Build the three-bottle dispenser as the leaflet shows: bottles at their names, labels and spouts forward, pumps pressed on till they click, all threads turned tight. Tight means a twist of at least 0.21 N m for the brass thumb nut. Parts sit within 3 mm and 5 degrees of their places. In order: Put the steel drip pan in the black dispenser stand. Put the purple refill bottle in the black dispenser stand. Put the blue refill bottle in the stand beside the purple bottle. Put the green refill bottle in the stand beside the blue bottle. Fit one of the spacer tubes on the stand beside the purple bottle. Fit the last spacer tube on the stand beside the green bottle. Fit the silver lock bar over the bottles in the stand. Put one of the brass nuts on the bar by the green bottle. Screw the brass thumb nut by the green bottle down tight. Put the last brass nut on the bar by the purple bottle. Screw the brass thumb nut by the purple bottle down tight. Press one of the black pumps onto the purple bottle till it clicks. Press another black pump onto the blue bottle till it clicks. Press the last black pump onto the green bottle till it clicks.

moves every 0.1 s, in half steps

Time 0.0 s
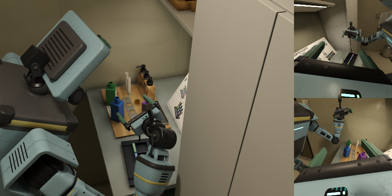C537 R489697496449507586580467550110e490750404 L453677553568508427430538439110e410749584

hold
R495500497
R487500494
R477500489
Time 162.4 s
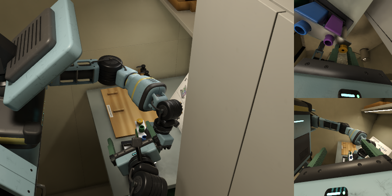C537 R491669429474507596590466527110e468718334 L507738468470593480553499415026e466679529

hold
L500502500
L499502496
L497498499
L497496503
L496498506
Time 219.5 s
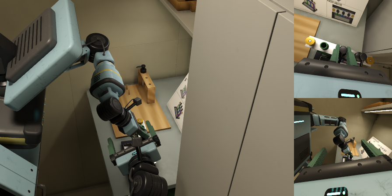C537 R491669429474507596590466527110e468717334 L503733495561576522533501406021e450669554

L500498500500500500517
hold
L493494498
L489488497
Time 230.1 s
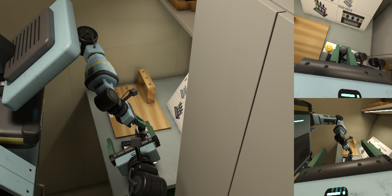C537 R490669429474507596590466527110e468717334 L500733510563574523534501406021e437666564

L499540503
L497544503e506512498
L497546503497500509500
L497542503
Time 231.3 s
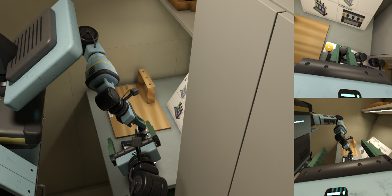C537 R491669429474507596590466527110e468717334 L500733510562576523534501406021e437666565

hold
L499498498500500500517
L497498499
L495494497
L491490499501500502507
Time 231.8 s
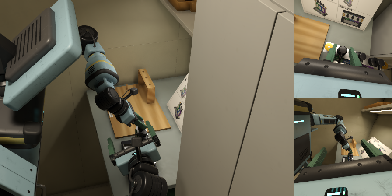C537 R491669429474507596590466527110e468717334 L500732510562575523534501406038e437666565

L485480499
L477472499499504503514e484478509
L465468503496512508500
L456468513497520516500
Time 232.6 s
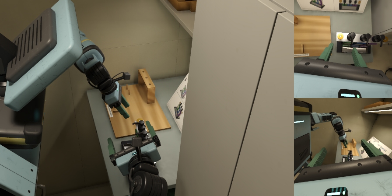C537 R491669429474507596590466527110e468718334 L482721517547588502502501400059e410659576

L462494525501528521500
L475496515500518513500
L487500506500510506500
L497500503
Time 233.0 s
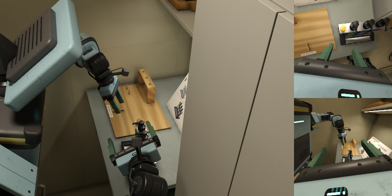C537 R491669429474507596590466527110e468718334 L476720521537593495486500401059e401661578

hold
hold
hold
hold
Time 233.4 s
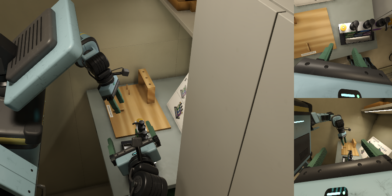C537 R491669429474507596590466527110e468718334 L476720521537593495486500401059e401661578

hold
hold
hold
hold
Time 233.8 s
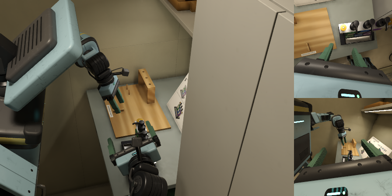C537 R491669429474507596590466527110e468718334 L476720521537593495486500401059e401661578

done
